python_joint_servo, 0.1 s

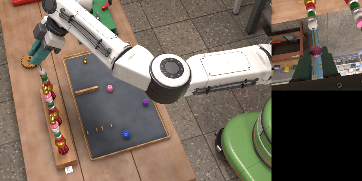R joints 2 98 82 66 -60 -80 -60, 936 -390 247, 63 -11 -77, 16 99 0, 23. Torso joints 387. Base. Camera 996 369 1095, -26 -50 -83, -89 46 0
arm.servo_j([0.041, 1.708, 1.432, 1.157, -1.043, -1.395, -1.048])
arm.gripper.move(0.023)
torso.move(0.387)
base.move(0.000, 0.000, 0.000)

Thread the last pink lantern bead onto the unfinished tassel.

arm.servo_j([0.039, 1.691, 1.439, 1.166, -1.028, -1.386, -1.058])
arm.gripper.move(0.020)
